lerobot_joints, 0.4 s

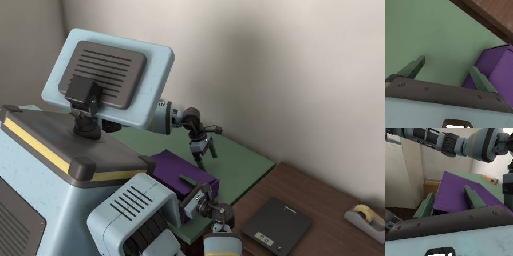R joints 39 37 -26 116 -62 55 -90, 396 -65 114, 0 100 0, 95 1 31, 72. L joints 104 9 -77 63 -100 68 -20, 634 -34 55, 14 -40 -91, -94 -33 0, 110. Torso joints 374. Base. Camera -308 -692 1000, 65 52 -56, 65 -76 5
{"right_j1.pos": 39.5, "right_j2.pos": 36.8, "right_j3.pos": -26.4, "right_j4.pos": 116.2, "right_j5.pos": -62.1, "right_j6.pos": 54.6, "right_j7.pos": -89.6, "right_grip.pos": 65, "left_j1.pos": 103.8, "left_j2.pos": 8.6, "left_j3.pos": -76.9, "left_j4.pos": 62.5, "left_j5.pos": -100.0, "left_j6.pos": 68.4, "left_j7.pos": -20.2, "left_grip.pos": 100, "t1.pos": 374.1, "forward.pos": 0.0, "left.pos": 0.0, "turn_left.pos": 0.0}

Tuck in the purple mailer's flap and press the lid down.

{"right_j1.pos": 39.0, "right_j2.pos": 39.2, "right_j3.pos": -28.6, "right_j4.pos": 117.5, "right_j5.pos": -60.3, "right_j6.pos": 52.0, "right_j7.pos": -76.4, "right_grip.pos": 67, "left_j1.pos": 103.8, "left_j2.pos": 8.7, "left_j3.pos": -76.9, "left_j4.pos": 62.7, "left_j5.pos": -100.1, "left_j6.pos": 68.3, "left_j7.pos": -20.0, "left_grip.pos": 100, "t1.pos": 374.1, "forward.pos": 0.0, "left.pos": 0.1, "turn_left.pos": 0.0}
